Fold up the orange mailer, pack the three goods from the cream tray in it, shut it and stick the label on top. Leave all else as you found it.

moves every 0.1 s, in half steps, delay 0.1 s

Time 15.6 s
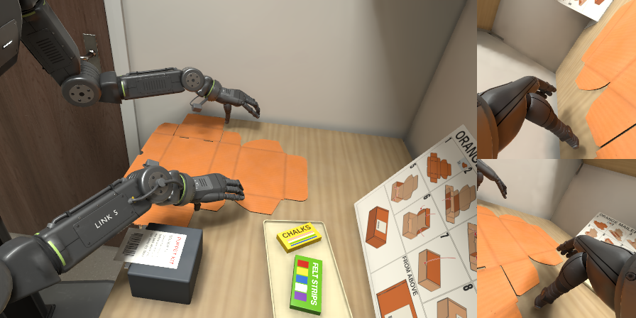C537 R500634395526590535587462532081t513488603i518589604m503590605r489590602l476588586e426597309 L514634488540589521408538513081t514512603i518411604m503410605r489410602l476412586e405604461

L500490500
hold
hold
L497498500
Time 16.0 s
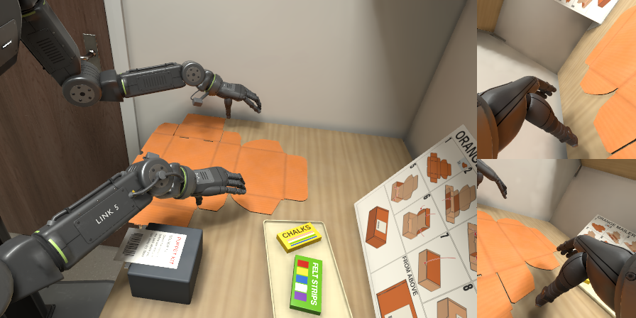C537 R500632395526590535587462532081t512489603i518589604m503590605r489590602l476588586e427597309 L515632488540589521408538513081t513510603i518411604m503410605r489410602l476412586e405604461

hold
R500498497 L500498497
R503498495500502500500 L506498495 B498500502
R508498491 L514498491500502500500 B496501504
R513498487 L520498486 B493501505
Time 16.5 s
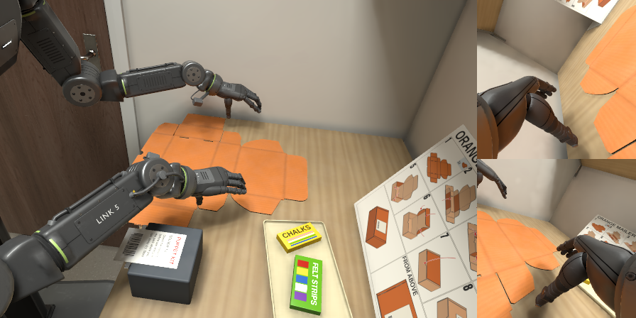C537 R500632395526590535587463532081t512489603i518589604m503590605r489590602l476588586e427597309 L514632488539589521408537513081t513510603i518411604m503410605r489410602l476412586e405603461

R517498483500504500500 L527498483500504500500 B491501507
R523498481 L535498476500504500500 B489501509
R529498476500506500500e518488493 L544496471500506500500 B488501510
R534500475500506500500 L551498468500506500500 B487502511
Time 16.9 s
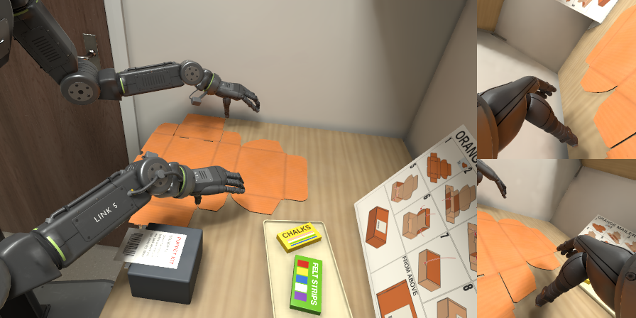C537 R499632396525590536587463532081t512489603i518589604m503590605r489590602l476588586e426596310 L513632488539590521408537513081t513511603i518411604m503410605r489410602l476412586e404602461

R537500469500506500500 L557498468500506500500 B485502512
R538500468500506500500 L560498466500506500500 B484502513
R540498467499508498500 L561498464500506500500 B483502513
R540498467 L562496461499508498500 B484502513
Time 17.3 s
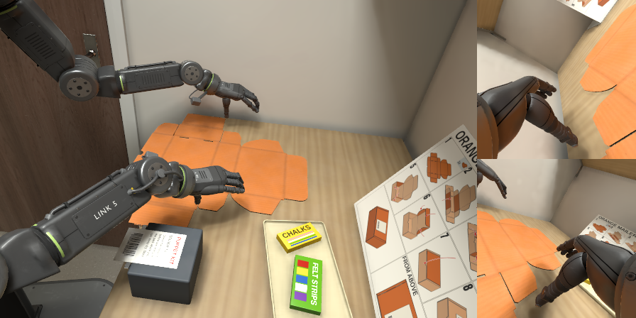C537 R499632396525590535587463532081t512489603i518589604m503590605r489590602l476588586e425594311 L513632489539590521408537512081t513511603i518411604m503410605r489410602l476412586e403599462

R543498467500508500500 L564496462 B484502513
R543498467500508500500 L563498463500508500500 B484501513
R540498467 L561498464502506499500 B484502513
R537498469502506499500 L556496467502506499500 B486502512
